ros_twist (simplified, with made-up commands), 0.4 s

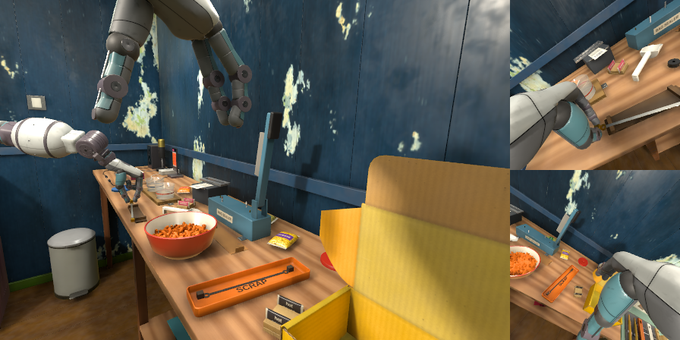R 577 -353 359, 0 0 -100, 100 0 0, 119, tips 21 -14 152, 30 130 154, 6 130 155. L 660 448 35, 0 -1 -100, -100 -5 0, 0, tips 21 -44 152, 26 -69 155, 9 -54 81. Base. Camera 472 -652 345, 58 79 -18, 81 -59 2

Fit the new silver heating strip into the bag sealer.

right_twist: {linear: {x: 0.000, y: 0.000, z: 0.000}, angular: {x: 0.00, y: 0.00, z: 0.00}}
right_gripper: {position: 0.119}
right_thumb: {thumb_x: 0.000, thumb_y: 0.000, thumb_z: 0.000}
right_index: {index_x: 0.000, index_y: 0.000, index_z: 0.000}
right_middle: {middle_x: 0.000, middle_y: 0.000, middle_z: 0.000}
left_twist: {linear: {x: 0.000, y: 0.000, z: 0.038}, angular: {x: 0.00, y: 0.00, z: 0.00}}
left_gripper: {position: 0.000}
left_thumb: {thumb_x: 0.003, thumb_y: 0.002, thumb_z: -0.001}
left_index: {index_x: 0.000, index_y: 0.000, index_z: 0.000}
left_middle: {middle_x: -0.001, middle_y: -0.003, middle_z: -0.003}
cmd_vel: {linear: {x: 0.000, y: 0.000}, angular: {z: 0.000}}
